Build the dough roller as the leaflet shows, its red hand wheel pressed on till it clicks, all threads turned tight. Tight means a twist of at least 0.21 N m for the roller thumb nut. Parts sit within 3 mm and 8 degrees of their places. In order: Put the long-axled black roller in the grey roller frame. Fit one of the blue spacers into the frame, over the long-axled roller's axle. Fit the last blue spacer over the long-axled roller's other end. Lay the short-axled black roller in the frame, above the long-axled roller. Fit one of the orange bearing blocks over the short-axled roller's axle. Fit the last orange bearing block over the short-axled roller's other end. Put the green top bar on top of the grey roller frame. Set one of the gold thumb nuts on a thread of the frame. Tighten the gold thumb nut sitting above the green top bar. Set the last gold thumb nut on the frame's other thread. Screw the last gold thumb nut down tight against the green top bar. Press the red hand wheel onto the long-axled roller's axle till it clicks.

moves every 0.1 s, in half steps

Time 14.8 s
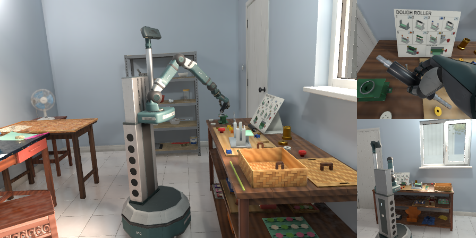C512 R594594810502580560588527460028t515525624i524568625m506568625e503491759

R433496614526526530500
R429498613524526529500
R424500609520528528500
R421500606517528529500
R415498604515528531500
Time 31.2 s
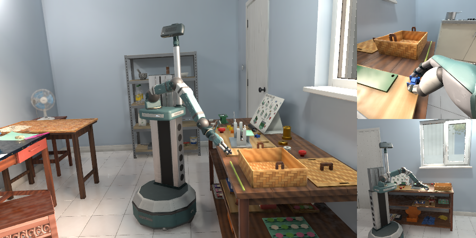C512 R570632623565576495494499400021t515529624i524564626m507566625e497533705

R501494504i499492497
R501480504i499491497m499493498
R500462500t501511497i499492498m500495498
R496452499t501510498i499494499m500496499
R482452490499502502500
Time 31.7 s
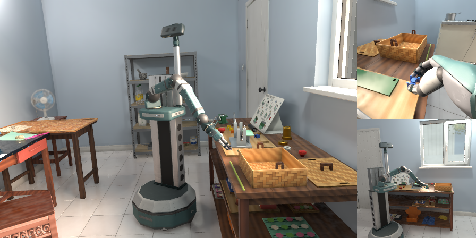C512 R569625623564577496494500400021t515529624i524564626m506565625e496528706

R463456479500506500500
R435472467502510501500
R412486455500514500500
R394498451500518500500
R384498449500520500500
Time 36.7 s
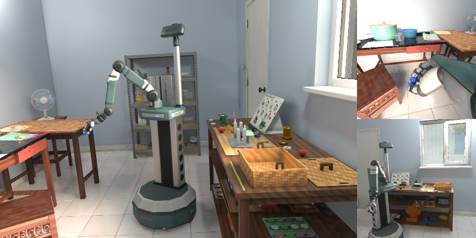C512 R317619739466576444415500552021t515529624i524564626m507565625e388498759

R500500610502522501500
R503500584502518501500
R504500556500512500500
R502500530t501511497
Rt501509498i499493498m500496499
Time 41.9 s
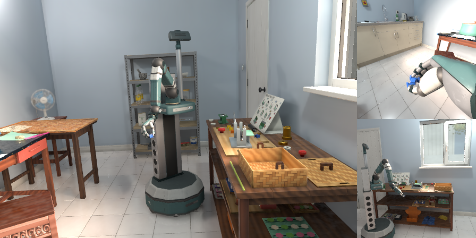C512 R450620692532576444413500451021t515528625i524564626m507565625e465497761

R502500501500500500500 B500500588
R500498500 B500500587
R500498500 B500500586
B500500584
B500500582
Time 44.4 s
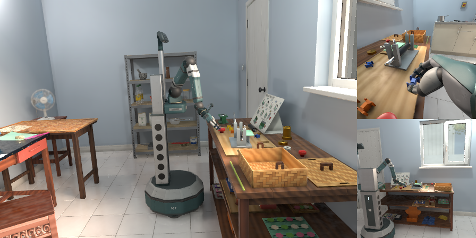C512 R570620724564576491486500401021t515528625i523563626m506565624e524497779

B517500500
B527500500
B527500500
B516500500
hold
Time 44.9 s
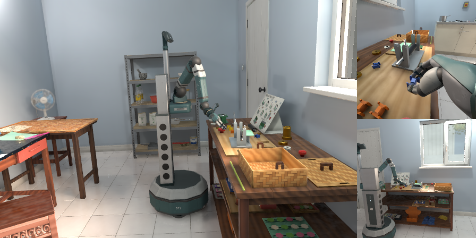C512 R581620724564576491486500401021t515528625i523563626m506565624e535497778

hold
hold
hold
hold
hold
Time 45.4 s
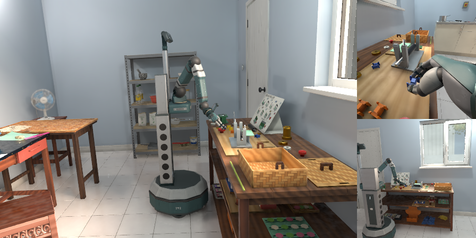C512 R580619724564576491486500401021t515528625i523563626m506565624e535497778

R508482490
R515460480
R523436465
R530420455501502498500
R539410444
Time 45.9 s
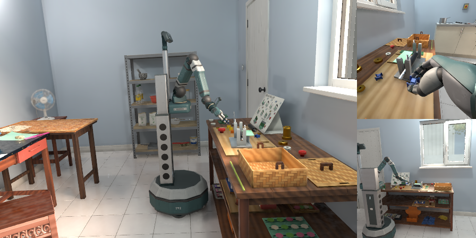C512 R586605716565576491485501401021t515528625i523563626m506565624e531491784

R543410439501502498500
R542426440t501512497
R538446445501502498500t501513497m500496499
R534468450t502514496i499493498m500495498
R530486457t502513497m500496499
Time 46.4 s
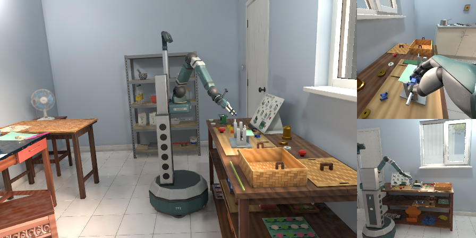C512 R596590701566575491485502401021t515528625i523564626m506565625e530489787

R526504460501502498500t501511498i499495499
R523516464
R514522477
R505522491t501510497i500494498
R501512498
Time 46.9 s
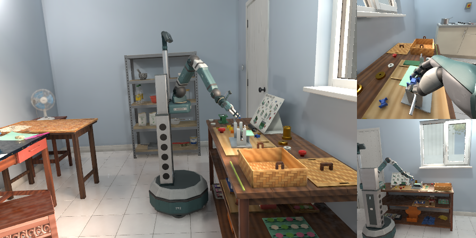C512 R601594695566574491484503401021t515528625i524564626m506565625e533494781

hold
hold
hold
hold
R500510500
R499522502
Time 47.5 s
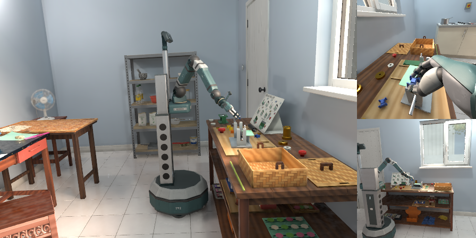C512 R600596695566574491484502401021t515528625i524564625m506565625e534495781

R499528502499500497500
R499528502
R500526500
R500530500
R500536500
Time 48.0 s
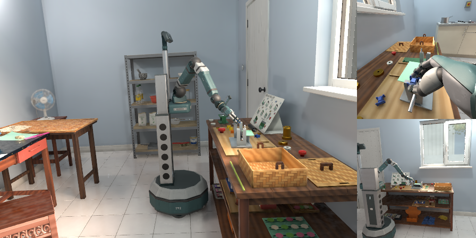C512 R600604696567574490484502401021t515528625i524564625m506565625e536499777

R500544500
R498550499
R498550499
R500540500
R500526500
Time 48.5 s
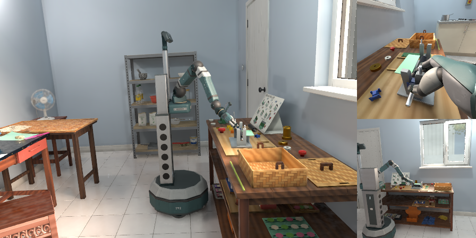C512 R601615695567574491484502401021t515528624i524564625m506565625e539506772

hold
R498504499
hold
R500502500502500501500t502512498
Rt502513497i498493499
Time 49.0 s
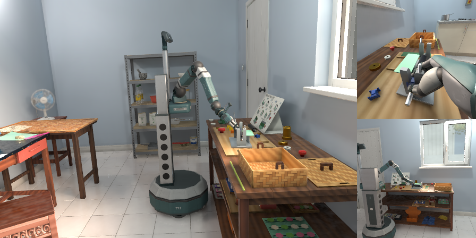C512 R600616695567574490484502401021t515528625i524564625m507564624e540507772

Rt501515496i498493498m500496498
Rt501512497i499494498m500497499
Rt500504499i500498499m500499500
Rt500499500i501501500m500501500
Rt500497500i500503500m500503500
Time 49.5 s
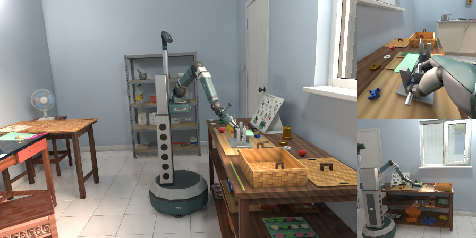C512 R600616695567574491484502401023t516526625i524565626m507565624e540507772

Rt500495500i500505500m500506500
Rt500495500i500506500m500508501
Rt500497500m499509502
Rm499510502
Rt500501499m499510502
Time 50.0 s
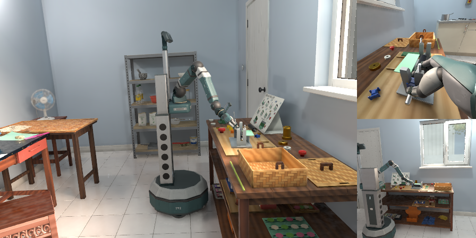C512 R600616696567574491484502401033t515522625i524571626m506569624e539507772

Rm500510503
R503500499m500511503
R503492499m500511503
R503480497m500511503
R503460497m500511502
R501444498m500507501
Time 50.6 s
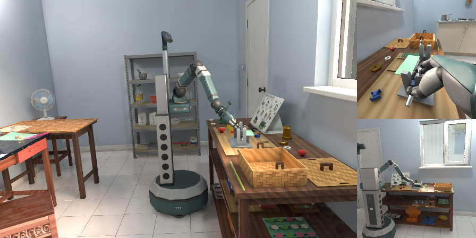C512 R600612695567574491484502401037t516523624i524571626m506579627e538504773

R504432501m500494499
R508428501499496504500m500491499
R523444500499488510500
R542466500498480518500
R567488502496470528500
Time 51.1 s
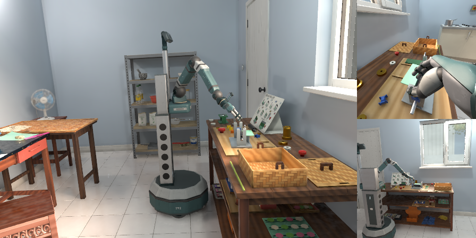C512 R605597695562578495491500400034t515523624i524571626m506572626e536497780

R587504505494460536500
R594524509493454538500
R589538512492456535500
R571540510493466525500
R552536509496474518500
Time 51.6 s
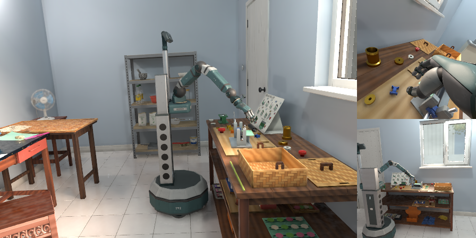C512 R625604698534594508528498404033t516523624i524571626m506572626e548508776

R545542509497476516500
R549552511496476518500
R544560509497478514500
R533560507497484509500
R517546506498490506500
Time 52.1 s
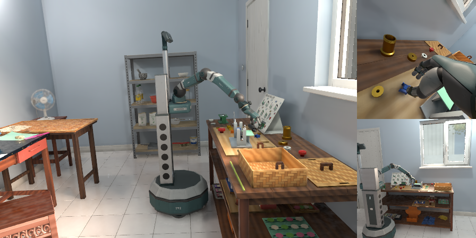C512 R636618700519598510547500412033t516523624i524571626m506572626e556522773

R506530502
R502514501
hold
hold
hold
hold
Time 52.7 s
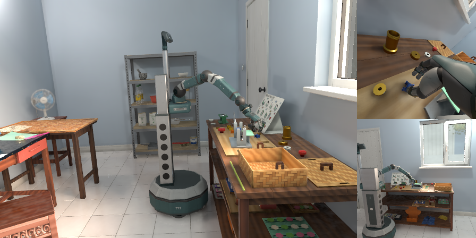C512 R637622701518598510548500412033t516523624i524571626m506572626e557525773

R498514499t500498501i500501500m501501500
R497530501
R500540500t500499500
R500538500
R500532500
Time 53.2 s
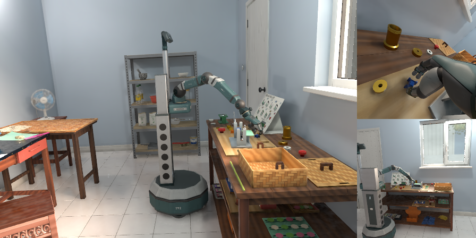C512 R637629701518598510548500412036t515521624i524572626m507573626e558530771

R500522500
R500510500
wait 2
R500500500i500499499m500499499
Rt500504500i500497500m499497499
Rt500503500i500497500m500496500
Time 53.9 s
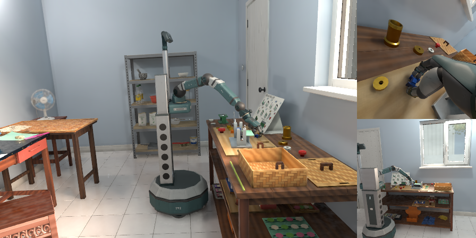C512 R637632701518598510548500412034t515522624i524571625m507571625e559532771

Rt500504500m500498500
Rt500499500m500501500
Rt500504499i499497499m500498499
R500500500501502498500t499500500i500499500m500499500
R498500499503510492500
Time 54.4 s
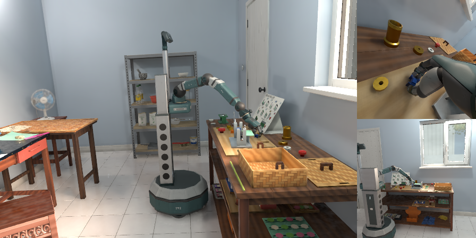C512 R637632701519598510547500412027t515526624i524568625m507568625e559532771

R496502499505518485500
R496504501508526477500i500501500
R494504500509532474500
R494504500510532470500
R493504502509532467500
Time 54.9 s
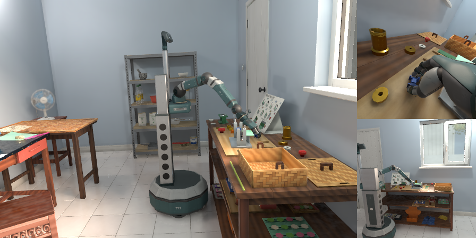C512 R636632700544589510523499403029t515525624i524569625m507569625e558529771

R495506502507530467500
R493506502505526466500
R495508502504520472500
R497506503502512482500
R502502501499494508500
